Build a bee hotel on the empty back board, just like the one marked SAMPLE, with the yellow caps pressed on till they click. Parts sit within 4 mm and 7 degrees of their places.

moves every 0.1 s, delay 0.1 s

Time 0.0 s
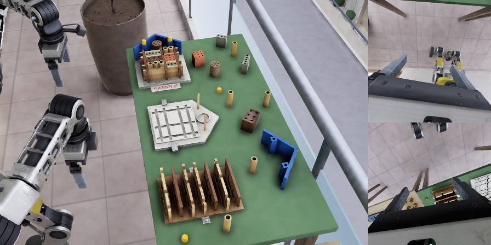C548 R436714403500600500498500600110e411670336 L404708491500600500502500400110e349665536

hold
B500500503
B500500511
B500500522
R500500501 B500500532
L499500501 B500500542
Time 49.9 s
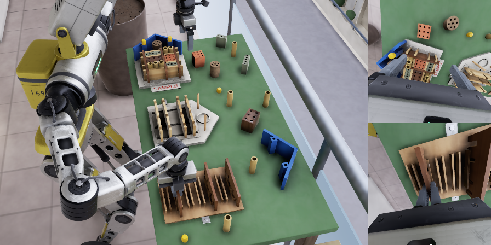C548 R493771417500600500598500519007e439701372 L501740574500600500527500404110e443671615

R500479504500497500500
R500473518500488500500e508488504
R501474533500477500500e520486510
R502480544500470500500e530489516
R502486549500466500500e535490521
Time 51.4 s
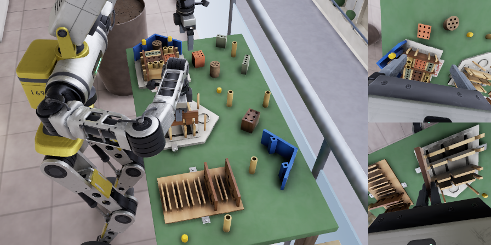C548 R494749479500600500488500599008e476689408 L501740574500600500527500404110e443671615

R501507507500495500500
R500507503
R500505501
R500503500
hold
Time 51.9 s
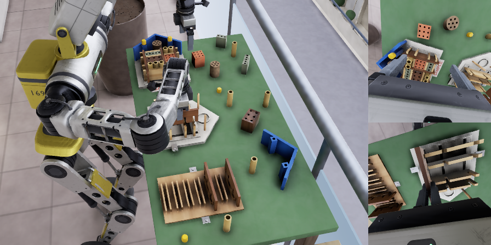C548 R495753482499600500481500598007e479691412 L501740574500600500527500404110e443671615

hold
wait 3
R500506500e500499500
R500514500
R500520500
R500523500
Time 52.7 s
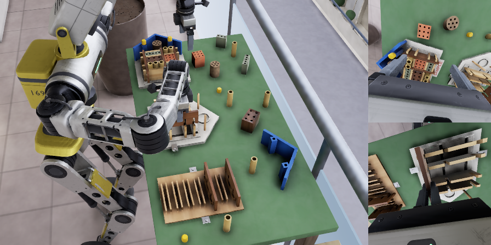C548 R495756482500600500481500598007e479692412 L501740574500600500527500404110e443671615

R500523500
R500520500
R500515500
R500511500
R500506500
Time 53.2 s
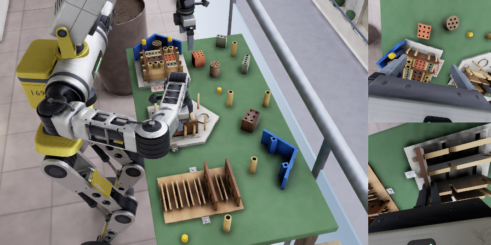C548 R495766482499600500481500598007e480698413 L501740574500600500527500404110e443671615

R500502500
hold
hold
R500501500
R500502500500499500510
R500502500
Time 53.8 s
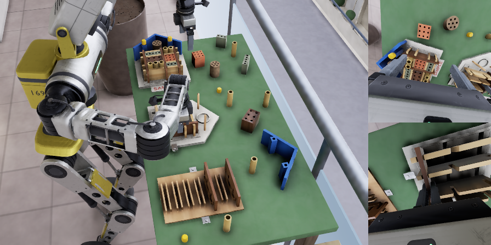C548 R495769482500600500481500598007e480699413 L501740574500600500527500404110e443671615

hold
hold
R500498500
R500489500
R501476498500502500500
R504461491500507500500
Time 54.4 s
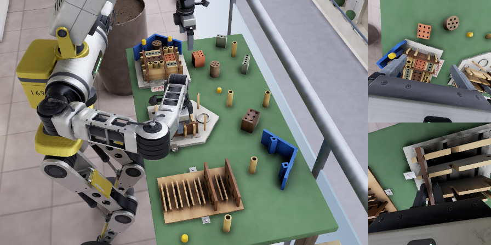C548 R495769482499600500480500598017e480698413 L501740574500600500527500404110e443671615

R508454481500514500500
R513467468500524500500
R518485456500533500503e481490471
R520497451500537500500
R521502451500537500500
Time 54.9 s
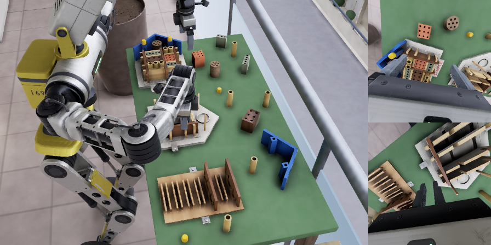C548 R501750468500600500516500599021e473690402 L501740574500600500527499404110e443671615

R521504451500537500500
R520505450500537500500
R520504451499537500500
R520504451499537500500
R519505453500535500500e488500489
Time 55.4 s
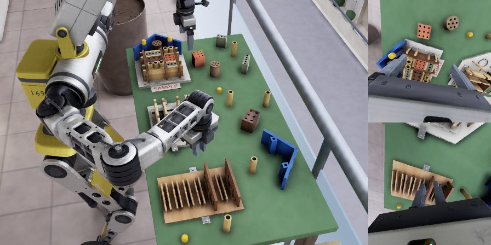C548 R512752441500600500578500563020e463692388 L501740574500600500527499404110e443671615

R517506458500532500500e491500492
R512510473500521500500
R506514487499509500500
R502510496499503500500
R500503500
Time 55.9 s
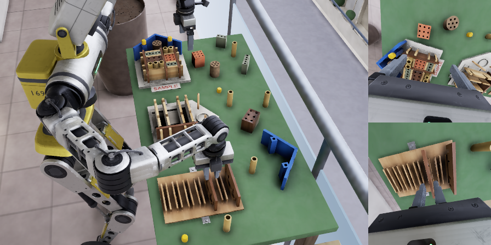C548 R520756423500600501598500521020e459694384 L501740574500600500527499404110e443671615

hold
R500500500
hold
hold
R500507500
R500516500
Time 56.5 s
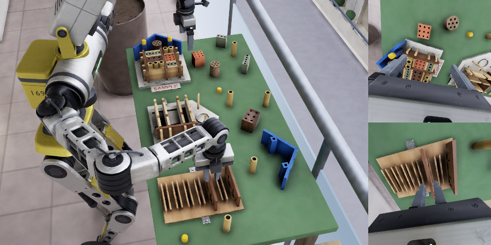C548 R520758422500600500598500519020e459694384 L501740574500600500527500404110e443671615

R500525500
R500528501
R500522500
R500514500
R500506500
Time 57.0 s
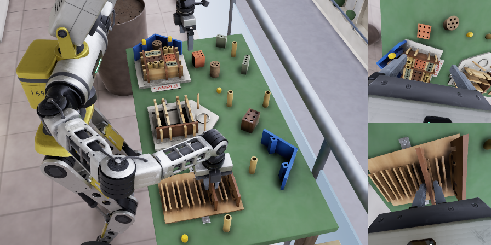C548 R520770422500600500598500519020e460699385 L501740574500600500527500404110e443671615

hold
hold
R500500500500500500480
hold
hold
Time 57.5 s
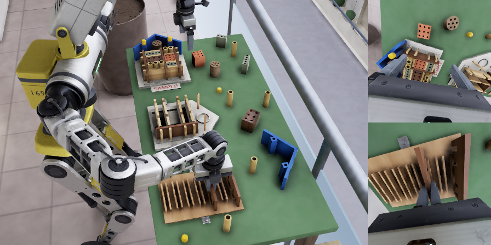C548 R520771422500600500598500519007e460700385 L501740574500600500527500404110e443671615

hold
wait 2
R500491500
R499480502500498500500
R495471513500492499500
R490469526500484500500
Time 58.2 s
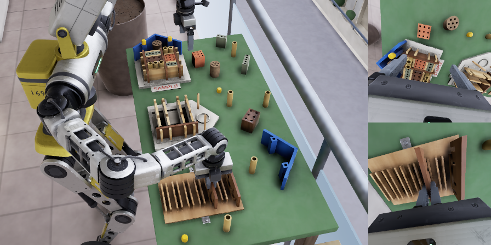C548 R520767423500600500598500521007e460698385 L501740574500600500527500404110e443671615

R486474540500476500500
R482482549500470500500e513489514
R480486553500467501500e516489518
R480488554500467501500e518492521
R480488554500467500500e520492526
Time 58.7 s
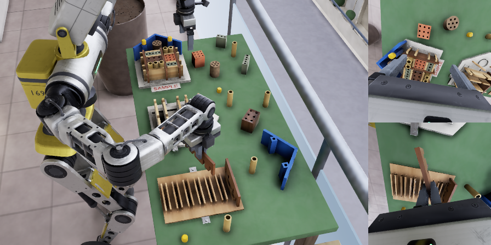C548 R511754445500600500577500563007e465692390 L501740574500600500527500404110e443671615

R480487554501467500500e519492527
R479487554501467500500e520493532
R480487553500467500500e519492535
R481489552500468500500e518493538
R482492549500470501500e516496538
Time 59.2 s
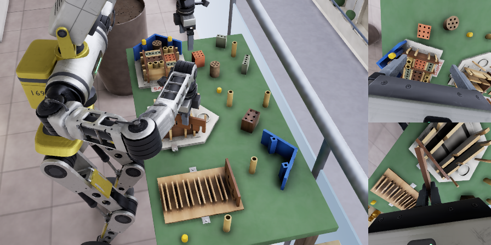C548 R500747475500600500524500597007e476687407 L501740574500600500527500404110e443671615

R485502540501476501500e512501532
R489511529501482500500
R494514517500489500500
R497512509500495500500
R499510503501498500500
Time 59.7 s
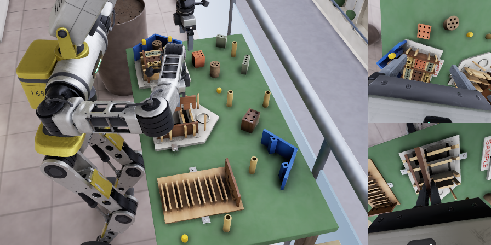C548 R492749494500600500482500598007e482688423 L501740574500600500527500404110e443671615

R500508500
R500505499
R500503500
hold
hold
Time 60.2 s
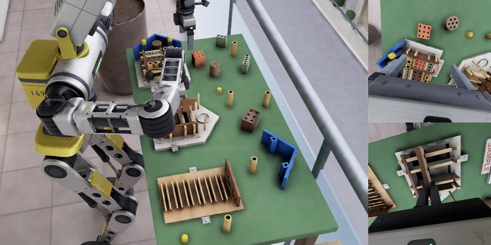C548 R492753495500600500480499598007e482690424 L501740574500600500527500404110e443671615

hold
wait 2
R500506500
R500513500
R500520500
R500523500
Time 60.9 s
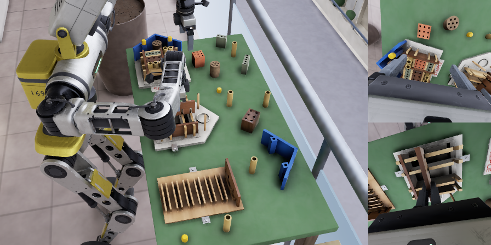C548 R492757495500600500481499598007e483692424 L501740574500600500527500404110e443671615

R500523500
R500520500
R500516500
R500511500
R500506500
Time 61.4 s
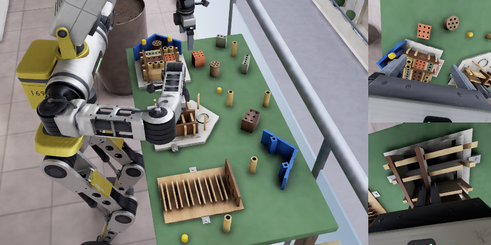C548 R492768495500600500481500598007e484698425 L501740574500600500527500404110e443671615

hold
hold
R500501500
R500502500500500500510
R500502500
hold
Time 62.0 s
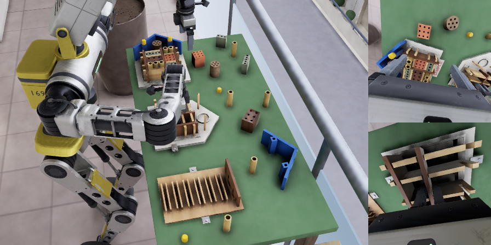C548 R492769495500600500481500598017e484699425 L501740574500600500527500404110e443671615

hold
R500498500
R500489500
R500478499
R502462496500502500500
R506452490500507500500
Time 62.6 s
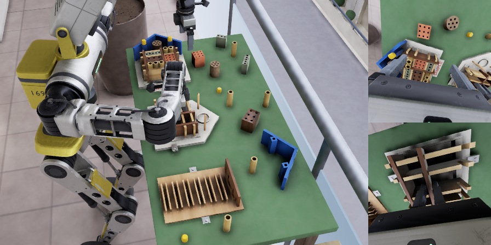C548 R492764495500600501481499598017e483697424 L501740574500600500527500404110e443671615

R517461474499517500500
R527477459499527500500
R532492451500532500500e485494465
R533501448500533500503e485499467
R533505448500533500500e487503473
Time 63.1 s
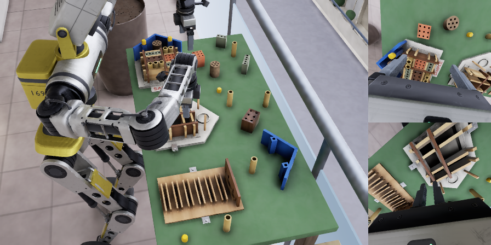C548 R503748479500600500518500598017e478688411 L501740574500600500527500404110e443671615

R533506448500533500500
R534505449500533500500
R533505449500534500500
R533505449499534500500
R533506449499533500500
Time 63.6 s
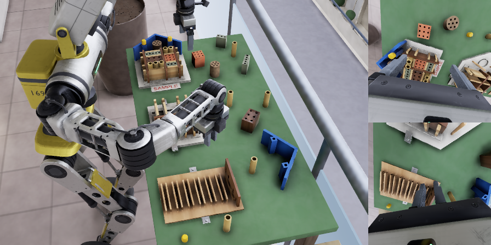C548 R522750450500600501574500567020e471691398 L501740574500600500527499404110e443671615

R531507452500531500500
R527508458500527500500
R518512473499517499500
R508514489499507499500
R502509498
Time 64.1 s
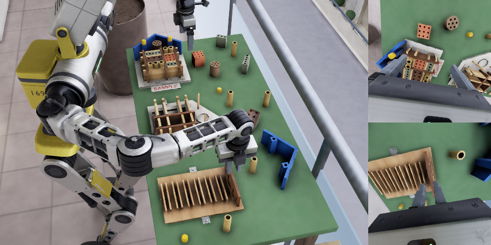C548 R537755426500600501598500521020e471695397 L501740574500600500527500404110e443671615

hold
R500501501
hold
hold
hold
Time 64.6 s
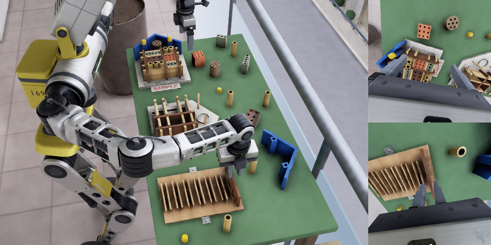C548 R538757426500600500598500519020e471696397 L501740574500600500527500404110e443671615

R500507501
R500516501
R500525500
R501528500
R500522500
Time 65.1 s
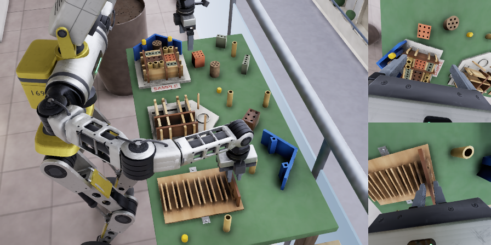C548 R538764426500600500598500519020e472699398 L501740574500600500527500404110e443671615

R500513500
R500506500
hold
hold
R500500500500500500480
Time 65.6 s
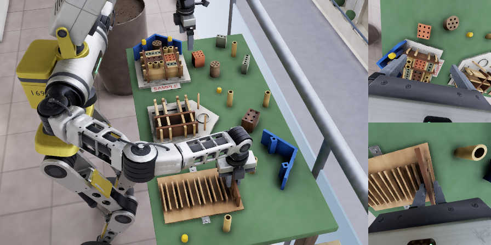C548 R538771426500600500598500519020e472703398 L501740574500600500527500404110e443671615

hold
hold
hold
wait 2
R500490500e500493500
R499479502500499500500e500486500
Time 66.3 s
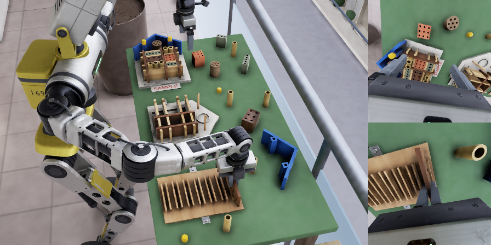C548 R538771426500600500598500519008e472703398 L501740574500600500527500404110e443671615

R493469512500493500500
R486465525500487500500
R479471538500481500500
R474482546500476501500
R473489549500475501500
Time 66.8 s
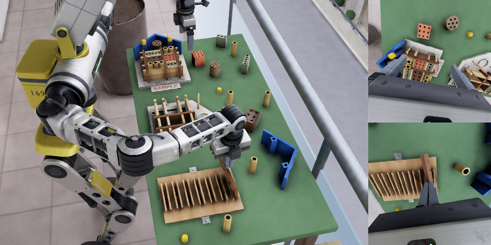C548 R532756436501600500593499537000e471694398 L501740574500600500527500404110e443671615

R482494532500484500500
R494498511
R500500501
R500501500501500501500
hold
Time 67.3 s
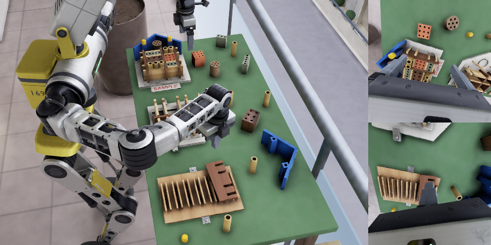C548 R524753450501600500581500559000e472692400 L501740574500600500527500404110e443671615

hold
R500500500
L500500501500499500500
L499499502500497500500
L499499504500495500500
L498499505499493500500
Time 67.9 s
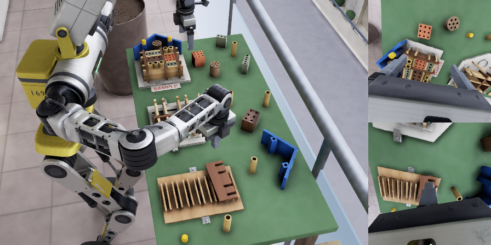C548 R524753450500600500581500559000e472692400 L501740574500600500528500404110e442671615

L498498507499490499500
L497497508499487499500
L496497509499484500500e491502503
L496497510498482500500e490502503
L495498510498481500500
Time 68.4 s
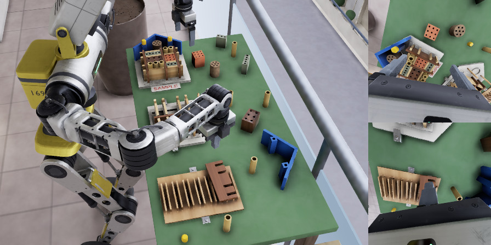C548 R524753450500600500581500559000e472692400 L500738579501600498549497413110e438674617

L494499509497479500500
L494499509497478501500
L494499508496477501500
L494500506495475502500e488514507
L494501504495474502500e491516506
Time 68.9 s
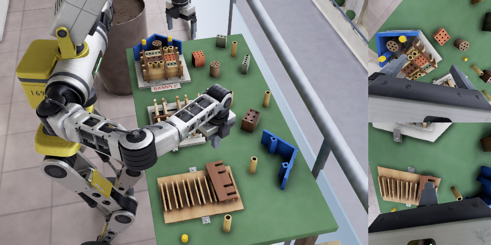C548 R524753450500600500581500559000e472692400 L497738583503600493577494436110e431679621

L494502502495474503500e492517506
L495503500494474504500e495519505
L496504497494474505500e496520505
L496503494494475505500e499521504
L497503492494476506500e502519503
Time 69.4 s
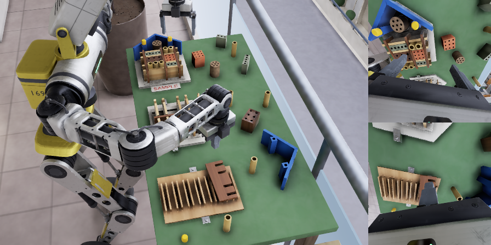C548 R524753450500600500581500559000e472692400 L494739584503598483599495487110e427689624

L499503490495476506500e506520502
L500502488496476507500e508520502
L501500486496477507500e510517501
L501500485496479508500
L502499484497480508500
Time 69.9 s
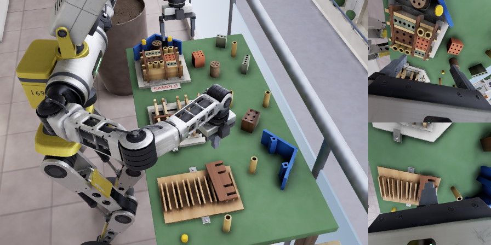C548 R524753450500600500581500559000e472692400 L493740579501597475596506529110e430699625

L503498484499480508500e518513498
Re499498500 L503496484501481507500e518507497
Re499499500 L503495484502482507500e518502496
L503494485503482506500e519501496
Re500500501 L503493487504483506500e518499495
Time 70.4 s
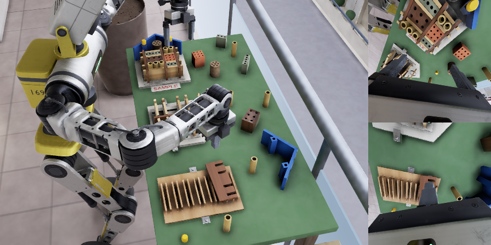C548 R524753450500600500581500559000e472692400 L495738569497596473573521565110e439705624

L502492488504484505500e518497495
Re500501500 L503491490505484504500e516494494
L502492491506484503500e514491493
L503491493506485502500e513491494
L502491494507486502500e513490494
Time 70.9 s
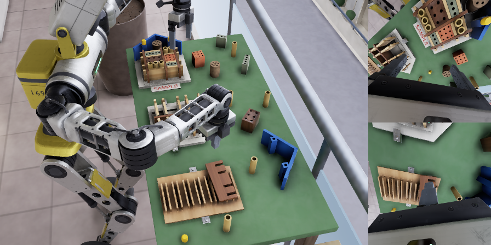C548 R524753450500600500581500559000e472692400 L496734563496598481547519586110e448702621

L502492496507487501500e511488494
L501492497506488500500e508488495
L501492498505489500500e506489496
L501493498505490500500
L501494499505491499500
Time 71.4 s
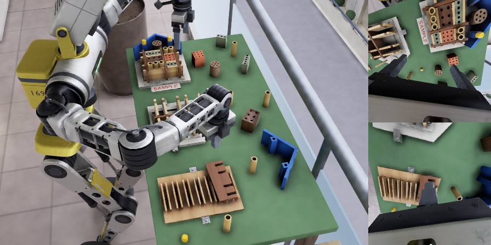C548 R524753450500600500581500559000e472692400 L497729561498600492524508597110e454696618

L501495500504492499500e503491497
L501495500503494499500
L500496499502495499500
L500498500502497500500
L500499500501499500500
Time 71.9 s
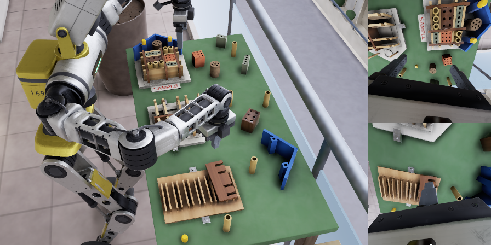C548 R524753450500600500581500559000e472692400 L497726560500600499510501599110e456692616

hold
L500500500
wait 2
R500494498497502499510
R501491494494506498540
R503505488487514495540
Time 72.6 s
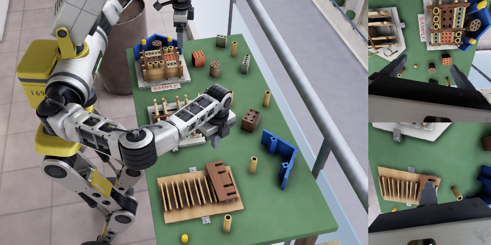C548 R524752450500600499582500558000e472691400 L497726560500600500509500600110e456692616

R503523482481521492540
R503531482481520491536
R502532486486515492500
R501527492492509495500
R500519498
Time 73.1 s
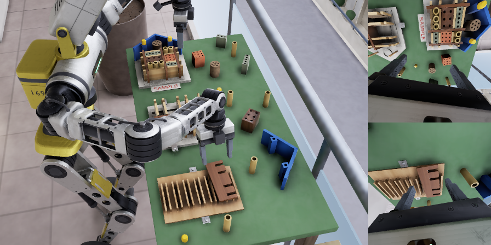C548 R525763442509595469596501529076e476692406 L497726561500600500509500600110e456692616

R500510500
hold
hold
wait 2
R500507501
R500515501
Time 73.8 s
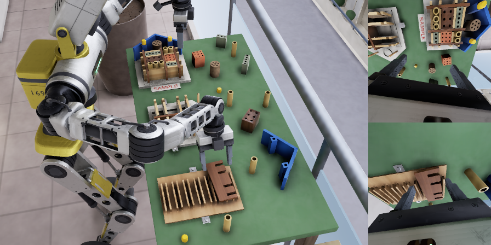C548 R526768441509594466596500527076e477694407 L497726560500600500509500600110e456692616

R500516501
R500512500
R500507500
hold
hold
